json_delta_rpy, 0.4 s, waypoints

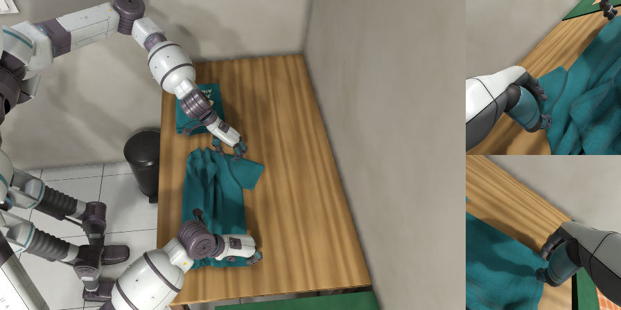R 710 -270 32, 1 0 -100, 100 -1 1, 28, tips 21 34 153, 30 82 154, 6 83 154. L 704 135 34, 3 -2 -100, -91 41 -3, 37, tips 21 -30 153, 30 -87 155, 6 -87 155. Base. Camera 684 -688 1181, 2 58 -81, 100 -9 -3

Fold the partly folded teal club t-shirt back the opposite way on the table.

{"right": {"position": {"x": 2.0, "y": -0.4, "z": -13.1}, "rotation": {"roll": 0.0, "pitch": -0.3, "yaw": -0.1}, "thumb": {"thumb_x": -0.3, "thumb_y": -1.6, "thumb_z": 0.6}, "index": {"index_x": 0.2, "index_y": 1.2, "index_z": -0.6}, "middle": {"middle_x": 0.0, "middle_y": -0.1, "middle_z": -0.7}}, "left": {"position": {"x": 0.4, "y": -0.6, "z": -13.6}, "rotation": {"roll": 0.2, "pitch": 0.4, "yaw": 0.0}, "thumb": {"thumb_x": 0.0, "thumb_y": 0.4, "thumb_z": 0.2}, "index": {"index_x": -0.1, "index_y": 0.3, "index_z": 0.4}, "middle": {"middle_x": 0.0, "middle_y": 0.1, "middle_z": 0.0}}, "base": {"forward": 0.0, "left": 0.1, "turn_left": 0.0}}
